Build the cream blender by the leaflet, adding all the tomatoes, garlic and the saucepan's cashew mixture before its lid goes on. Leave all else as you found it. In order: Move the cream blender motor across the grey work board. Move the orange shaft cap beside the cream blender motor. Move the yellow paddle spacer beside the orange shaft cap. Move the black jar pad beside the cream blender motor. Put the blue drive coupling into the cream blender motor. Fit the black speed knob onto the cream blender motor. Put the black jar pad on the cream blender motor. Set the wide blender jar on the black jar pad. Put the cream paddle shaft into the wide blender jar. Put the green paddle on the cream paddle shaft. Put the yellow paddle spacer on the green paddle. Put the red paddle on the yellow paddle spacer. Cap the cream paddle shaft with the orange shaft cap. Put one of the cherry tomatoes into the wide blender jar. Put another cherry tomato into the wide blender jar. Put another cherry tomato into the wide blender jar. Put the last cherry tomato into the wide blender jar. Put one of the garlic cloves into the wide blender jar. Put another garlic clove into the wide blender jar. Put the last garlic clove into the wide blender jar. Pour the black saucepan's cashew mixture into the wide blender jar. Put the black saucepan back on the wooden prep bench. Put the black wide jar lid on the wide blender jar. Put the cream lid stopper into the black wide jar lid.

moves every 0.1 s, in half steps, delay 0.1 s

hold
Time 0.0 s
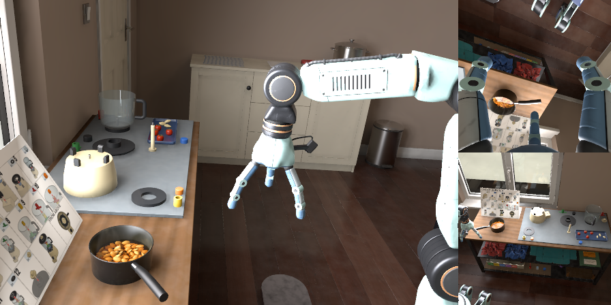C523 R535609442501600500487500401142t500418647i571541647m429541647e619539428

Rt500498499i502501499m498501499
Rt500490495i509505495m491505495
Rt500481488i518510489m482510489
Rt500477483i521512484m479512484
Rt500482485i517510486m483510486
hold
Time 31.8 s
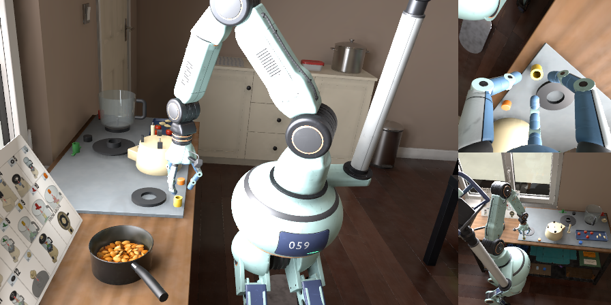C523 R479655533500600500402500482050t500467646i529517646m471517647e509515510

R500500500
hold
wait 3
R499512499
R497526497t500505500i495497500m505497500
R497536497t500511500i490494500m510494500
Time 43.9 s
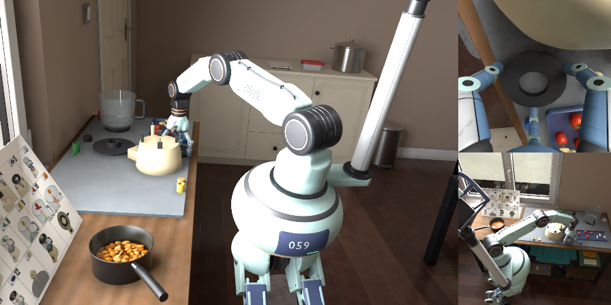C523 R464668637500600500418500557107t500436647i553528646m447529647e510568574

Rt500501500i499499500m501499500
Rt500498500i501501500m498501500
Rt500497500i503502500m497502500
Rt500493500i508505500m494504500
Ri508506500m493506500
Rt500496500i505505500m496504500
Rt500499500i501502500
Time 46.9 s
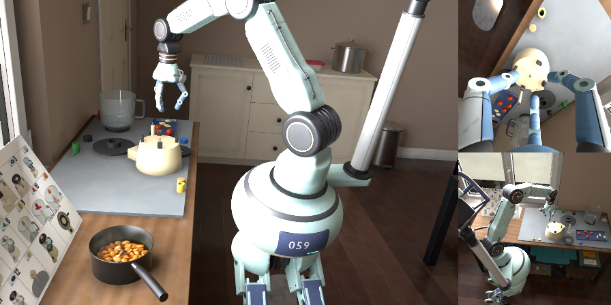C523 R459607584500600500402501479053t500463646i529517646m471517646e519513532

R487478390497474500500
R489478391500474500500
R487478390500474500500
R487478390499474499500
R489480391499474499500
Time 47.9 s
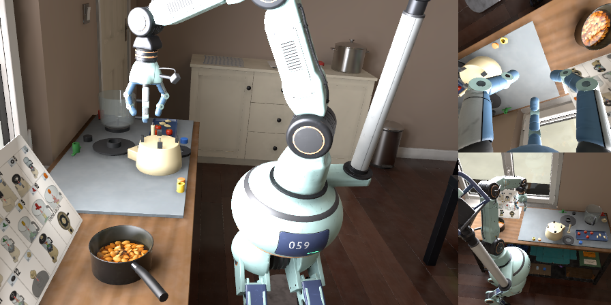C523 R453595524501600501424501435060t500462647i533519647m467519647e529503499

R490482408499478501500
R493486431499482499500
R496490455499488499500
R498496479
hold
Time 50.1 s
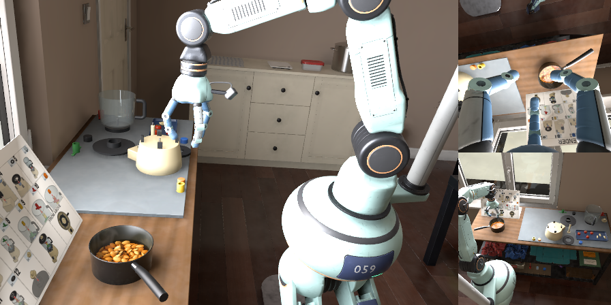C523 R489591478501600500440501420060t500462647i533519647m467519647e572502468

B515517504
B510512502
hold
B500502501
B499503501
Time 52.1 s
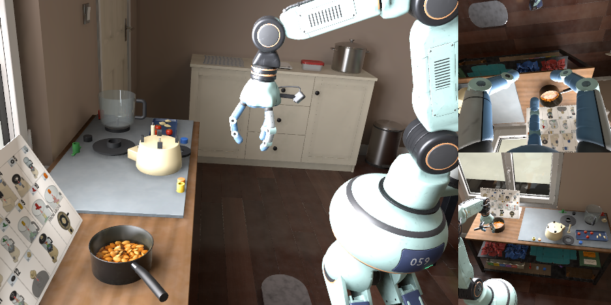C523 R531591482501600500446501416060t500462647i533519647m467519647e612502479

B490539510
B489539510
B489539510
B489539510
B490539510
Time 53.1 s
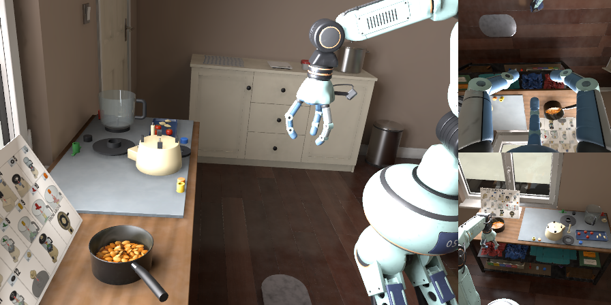C523 R567591499501600500453501412060t500462647i533519647m467519647e648502502

B491533508
B492530508
B493528507
B493526506
B494523506
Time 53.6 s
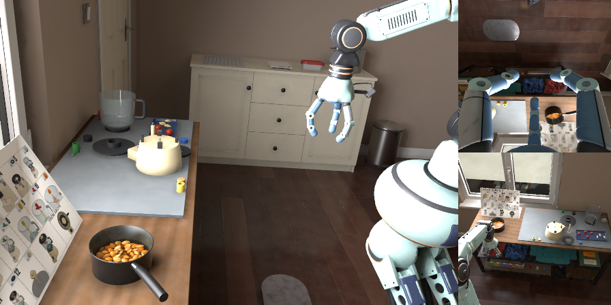C523 R581591506501600500456501410060t500462647i533519647m467519647e663502512

B494520505
B495518505
B496515504
B497512503
B498509502
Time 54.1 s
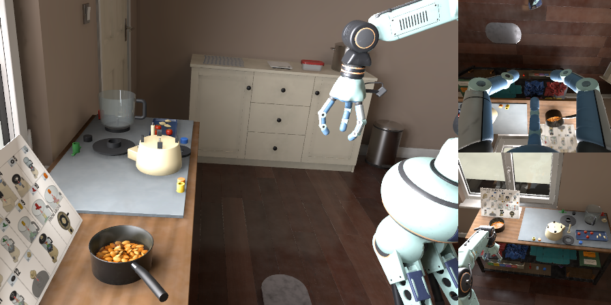C523 R590591511501600500457501410060t500462647i533519647m467519647e671502518

B499506501
hold
B497502501
B493504502
B487507504
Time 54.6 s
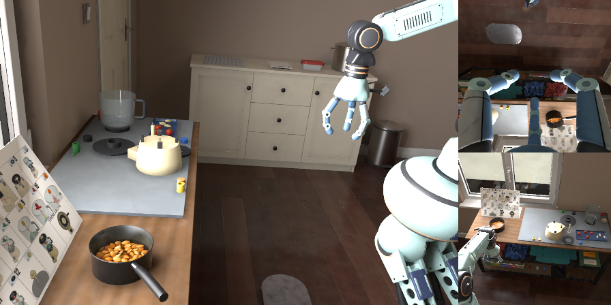C523 R592591512501600500458501409060t500462647i533519647m467519647e673502520

B481511505
B475515506
B470518508
B465521509
B460524510
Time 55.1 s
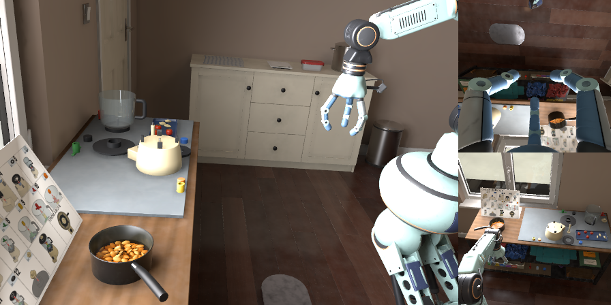C523 R593591523501600501460501409060t500462647i533519647m467519647e674502532

B456526511
B452529513
B448531514
B444533515
B442533515
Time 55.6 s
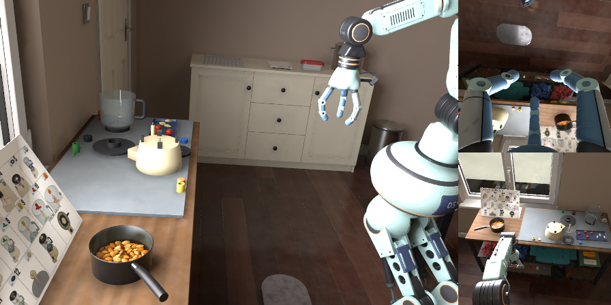C523 R596591546501600501464501407060t500462647i533519647m467519647e676502559

B440535515
B439536516
B438537516
B437537516
B437536516
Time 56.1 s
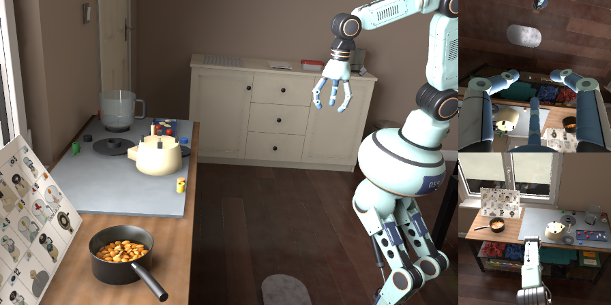C523 R597591575501600501469501405060t500462647i533519647m467519647e677502595

B437536517
B439536516
B441535515
B444533515
B446531514
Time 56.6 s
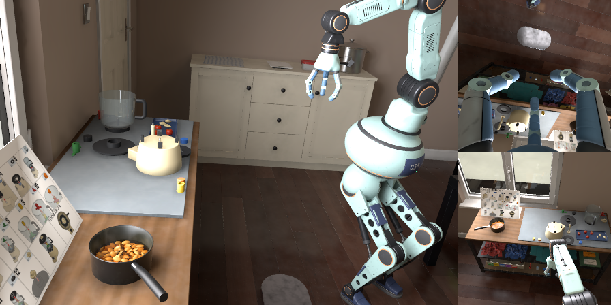C523 R596591610501600500475501403060t500462647i533519647m467519647e675502632

B449530513
B452528512
B457525511
B461523511
B466521509
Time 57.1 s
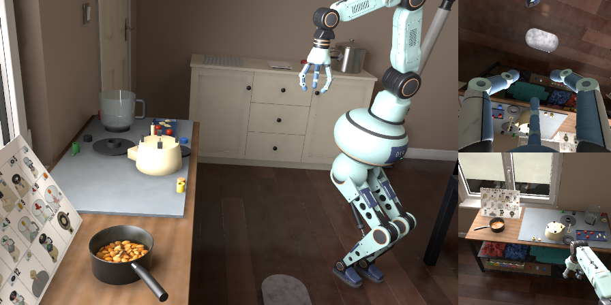C523 R594591636501600500480501402060t500462647i533519647m467519647e672502662

B471518507
B477514506
B483510505
B489507503
B494503501
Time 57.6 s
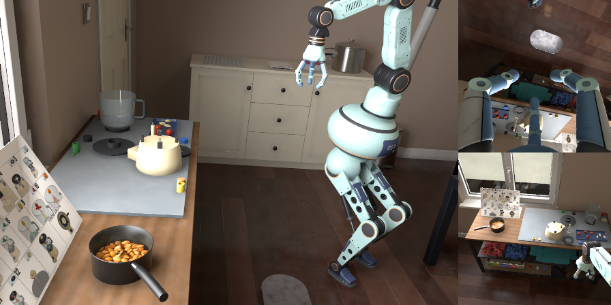C523 R593591650501600500482501402060t500462647i533519647m467519647e670502678

B496500501
B491498503
B482496506
B473494508
B464492510
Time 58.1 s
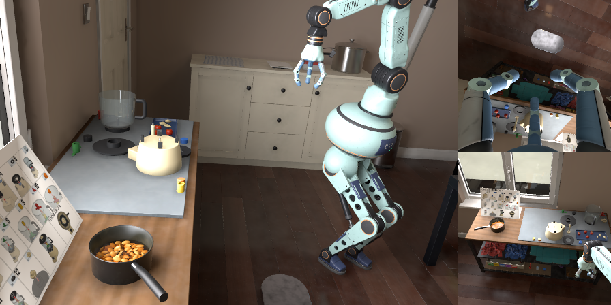C523 R591591651500600501484501401060t500462647i533519647m467519647e667502681

B456490513
B449489515
B444488516
B440486518
B437485519
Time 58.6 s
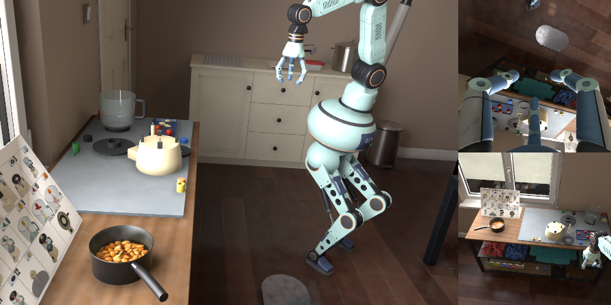C523 R572591661500600501488501401060t500462647i533519647m467519647e647502694

B434484520
B432484520
B432484520
B433484520
B435485519
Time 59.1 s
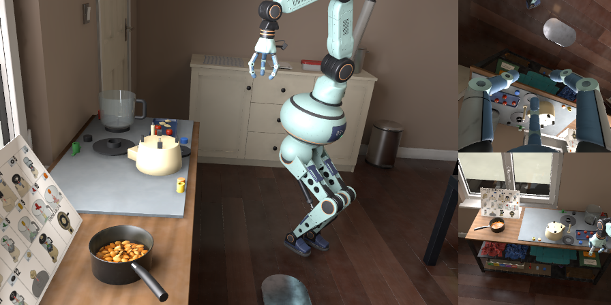C523 R545591673501600501496501400060t500462647i533519647m467519647e617502711

B440486518
B444487517
B450488515
B457490512
B464492510
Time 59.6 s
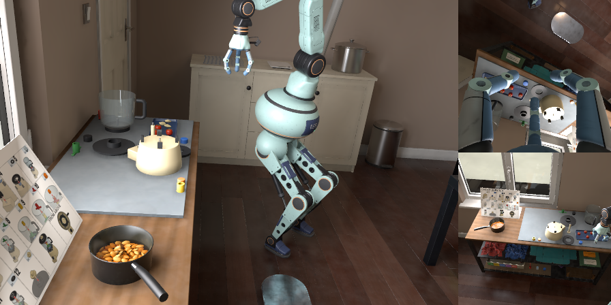C523 R519591681501600501502501400060t500462647i533519647m467519647e589502724

B472494508
B481496506
B490498503
B497498501
B498495500
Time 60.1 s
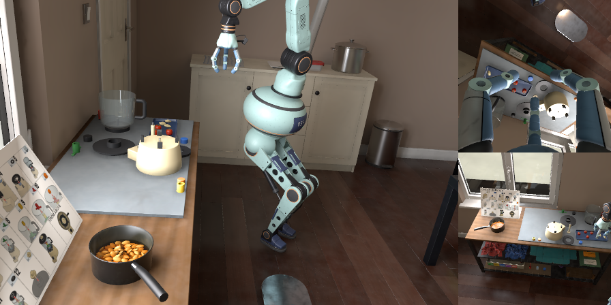C523 R509591684501600501505501400060t500462647i533519647m467519647e577502729

B496490500
B493484500
B490478500
B488474500
B487471501
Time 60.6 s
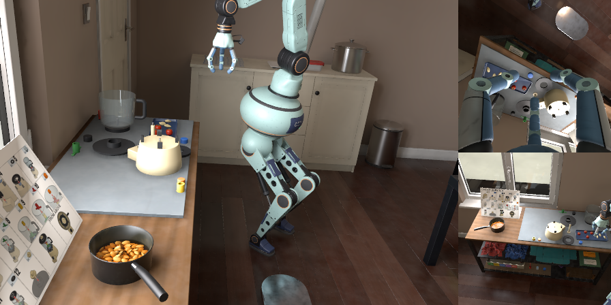C523 R503591680500600501505501400060t500462647i533519647m467519647e572502725

B486468501
B485466500
B484464500
B484464500
B484463500
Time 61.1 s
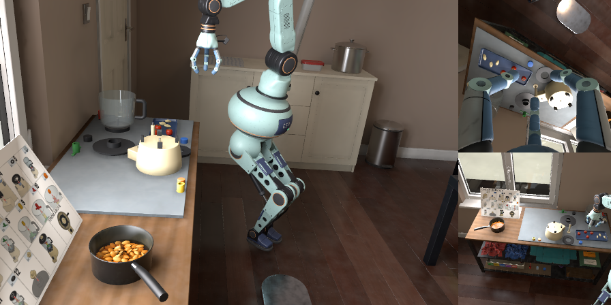C523 R487591670501600501505501400060t500462647i533519647m467519647e555502715

B484465500
B485467501
B487471501
B489475500
B490478500
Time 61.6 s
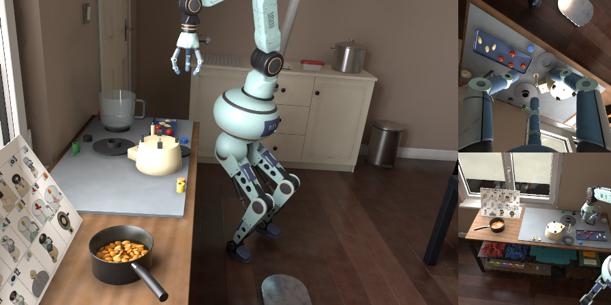C523 R469591660501600501506501400060t500462647i533519647m467519647e538502705

B492483500
B495488500
B498494500
hold
hold
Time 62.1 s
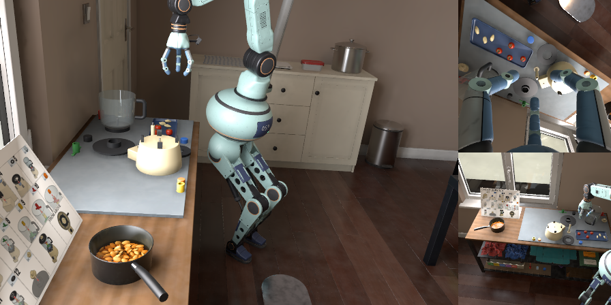C523 R461591655501600501506501400060t500462647i533519647m467519647e530502700

hold
hold
hold
B500498501
B500492502
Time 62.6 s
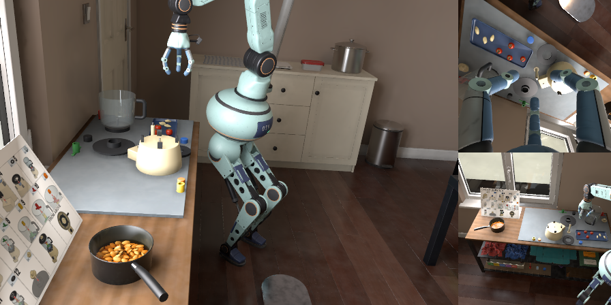C523 R462591655501600501506501400060t500462647i533519647m467519647e530502701

B499486503
B499484504
B499489503
hold
hold
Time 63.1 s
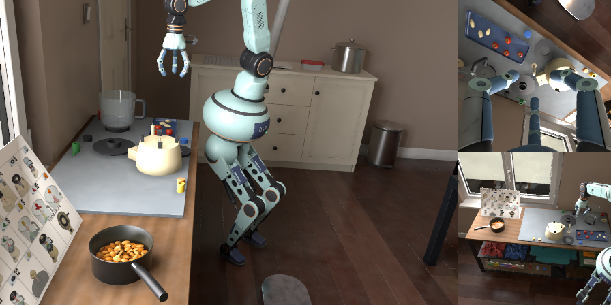C523 R458592649501600501507501400060t500462647i533519647m467519647e527502696

hold
hold
hold
hold
R501502501t500502500i499499500m501499500
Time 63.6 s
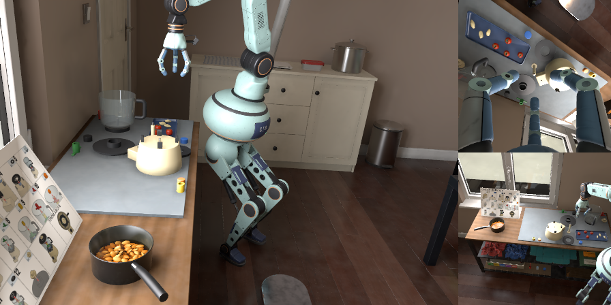C523 R459591650501600501507501400060t500462647i533519647m467519647e527502696

R503514506500498500500t500503499i497498499m504498499
R507530510500494500500t500507498i492495498m509495498
R512552517500490500500t500501500i499500500m501499500
R516570523500486500500
R518584528500484500500t500497501
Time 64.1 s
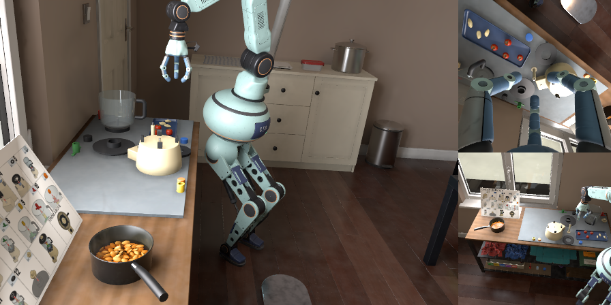C523 R461600653501600501512501401050t500466646i528517646m472516646e527502696

R519590529500484500500
R519592529499486501500
R521594530499486501500
R519594529501484501500
R517596526501484501500
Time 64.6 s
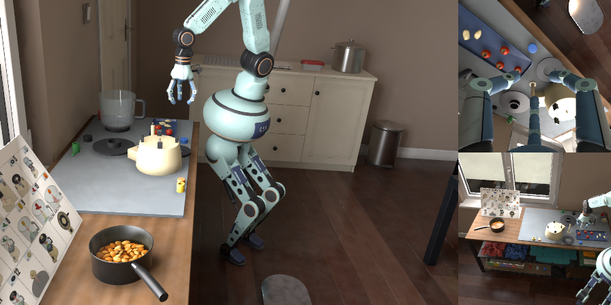C523 R466622660500600500525500403055t500464647i531518646m469518647e523504693

R516596523500484500500
R515594522500482500500
R512588519500480500500
R509578514499480501500
R504558507499484501500
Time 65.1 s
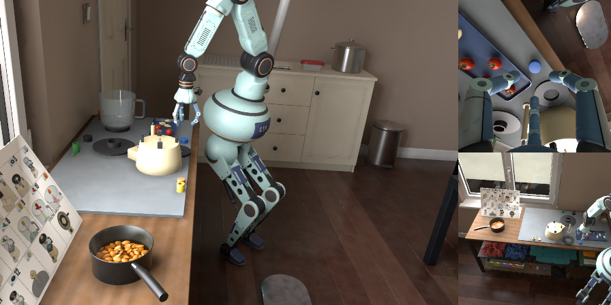C523 R470648666501600500541500409055t500464647i531518646m469518647e512512684

R503536503500490500500
R501518501500494500500
hold
hold
hold
hold
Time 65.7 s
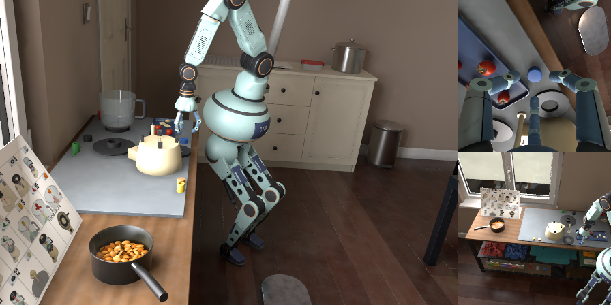C523 R471657667500600500549500413055t500464647i531518646m469518647e506517680

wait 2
R499512499
R498526496t500506500i496497500m505497500
R498536496t500512500i490494500m511494500
R499540499t500512500
R500534500500500503500t500502500i496497500m504498500
